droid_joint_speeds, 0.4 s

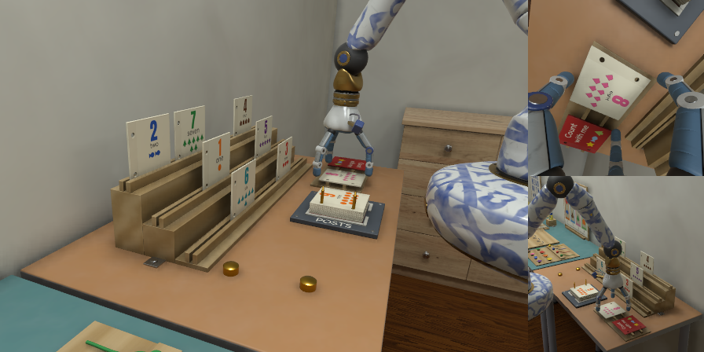R joints 36 34 10 117 -11 29 -18, 422 -187 44, 1 0 -100, 100 0 1, 129, tips 0 -73 147, 62 36 147, -62 36 147. Torso joints 499. Base. Camera 277 701 301, 34 -89 -31, -93 -37 5

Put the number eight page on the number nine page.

[-0.03, 0.12, -0.05, 0.03, -0.04, -0.15, 0.02, 0.24, 0.000, 0.033, 0.000, -0.024, -0.013, 0.000, 0.024, -0.013, 0.000, 0.000, 0.000, 0.000, 0.000]
